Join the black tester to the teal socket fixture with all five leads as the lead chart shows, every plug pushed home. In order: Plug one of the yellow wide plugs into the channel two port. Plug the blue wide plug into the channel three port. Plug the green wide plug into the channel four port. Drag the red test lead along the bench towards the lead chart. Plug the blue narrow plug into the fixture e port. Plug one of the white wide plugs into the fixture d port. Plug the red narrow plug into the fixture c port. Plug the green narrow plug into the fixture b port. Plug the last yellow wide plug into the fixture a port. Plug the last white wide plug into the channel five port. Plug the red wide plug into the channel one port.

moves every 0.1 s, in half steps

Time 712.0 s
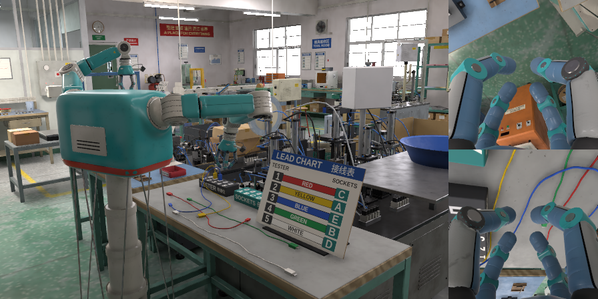C512 R498611684484599502401484494024t500481623i519500623m500519623r481500623e532534621 L372526771501600500585499447024t500519623i519500623m500481623r481500623e312505746

R530506402482502479500
R530506402482500479500
R530508402482500479500
R530508402482500479500
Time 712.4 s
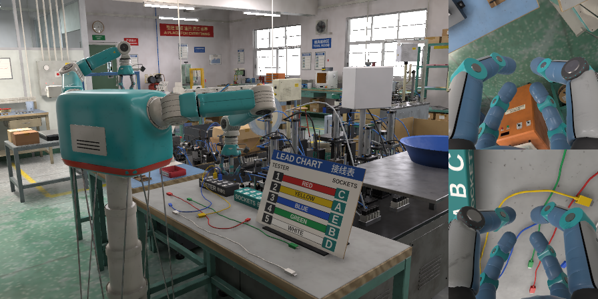C512 R505613662500599488400500496024t500481623i519500623m500519623r481500623e533529611 L372526771501600500585499447024t500519623i519500623m500481623r481500623e312504746

R530508402482500479500
R530508402482502479500
R530510402482502479500
R530510402482500479500
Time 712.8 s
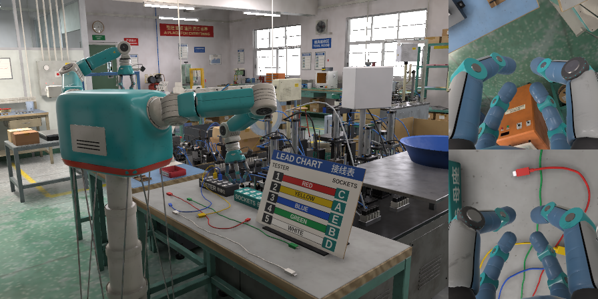C512 R512615640516595475401515496024t500481623i519500623m500519623r481500623e533527600 L372526771501600500585499447024t500519623i519500623m500481623r481500623e312504746

R533510401482500479500
R533512401482500479500
R536516404484502478500
R539518407484502478500
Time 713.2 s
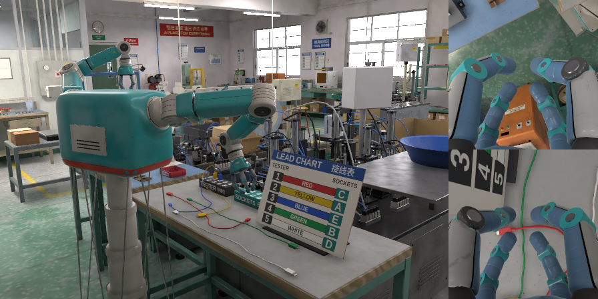C512 R520618619531588463405530493024t500481623i519500623m500519623r481500623e532527589 L372526770501600500585499447024t500519623i519500623m500481623r481500623e312504746

R542520406484500478500
R545520409484500478500
R548522412484500478500e494502473
R548524414486500480500e494504482
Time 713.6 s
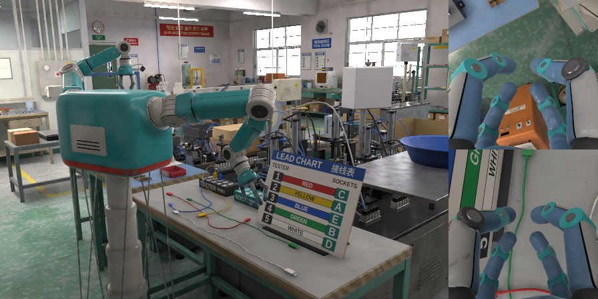C512 R531623599544577453411544489024t500481623i519500623m500519623r481500623e530528581 L372526770501600500585499447024t500519623i519500623m500481623r481500623e312505746

R549526426490500484500
R548530433492500488500
R547532443
R544534453
